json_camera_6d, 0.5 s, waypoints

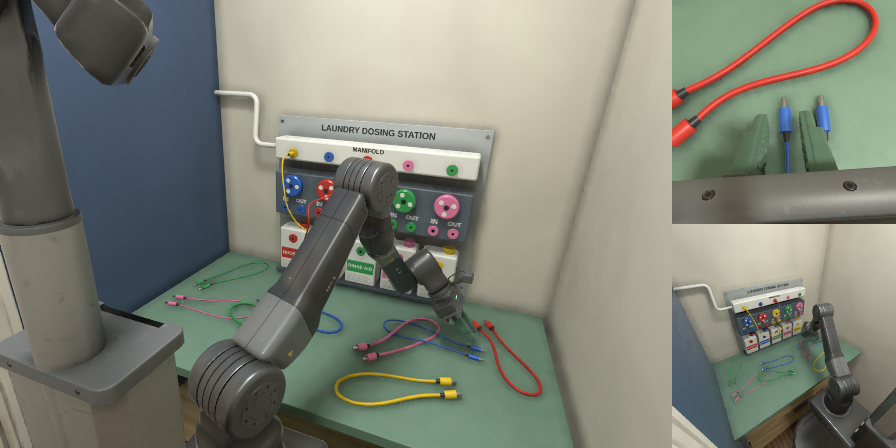R 364 293 1014, 58 81 2, -39 30 -87, 25. Base. Camera 663, 4 -94 -35
{"arm": {"position": [0.364, 0.293, 1.014], "rotation": [0.714, -0.501, -0.490, -0.388, 0.300, -0.871], "gripper": 0.025}, "base": [0.000, 0.000, 0.000]}

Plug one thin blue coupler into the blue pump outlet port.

{"arm": {"position": [0.374, 0.327, 1.021], "rotation": [0.728, -0.471, -0.499, -0.395, 0.307, -0.866], "gripper": 0.025}, "base": [0.000, 0.000, 0.000]}
